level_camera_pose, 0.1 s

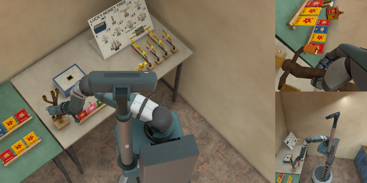R -478 1993 987, -18 77 61, -96 -2 -27, 21, tips 15 28 124, 21 64 125, 4 63 125. Base. Camera 2172, 0 88 48, 100 1 0
R381998497482577561404498473021t500500500i500500500m500500500 B500500500

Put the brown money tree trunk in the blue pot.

R381993497482577561403498474006t502519494i499486496m500494498
